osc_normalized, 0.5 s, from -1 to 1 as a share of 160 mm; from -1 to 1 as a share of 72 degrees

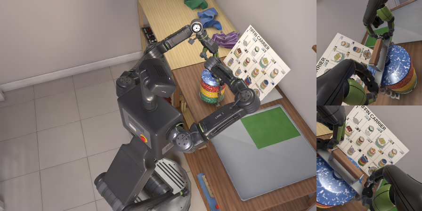R 498 -49 1041, -1 0 -100, 98 -21 -1, 19, tips 17 31 123, 23 63 124, 6 67 125, -10 40 61, -21 40 55. L 573 112 1042, 0 0 -100, -31 95 0, 21, tips 15 -29 124, 24 -66 125, 6 -63 125, -10 -42 58, -22 -41 52. Base. Camera -470 -662 2286, 38 47 -80, 74 -67 -4

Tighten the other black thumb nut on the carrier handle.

[-0.006, 0.006, 0.009, -0.011, 0.000, -0.757, 0.91, -0.006, -0.008, 0.009, 0.001, 0.003, 0.006, 0.000, 0.000, 0.000, 0.001, 0.006, -0.014, -0.004, -0.002, -0.015, 0.000, 0.003, 0.000, 0.000, 0.000, 0.000, 0.92, 0.001, -0.043, -0.015, -0.002, 0.023, -0.008, 0.000, 0.022, -0.009, 0.001, -0.005, -0.016, -0.003, -0.007, -0.009, 0.000, 0.000, 0.000]
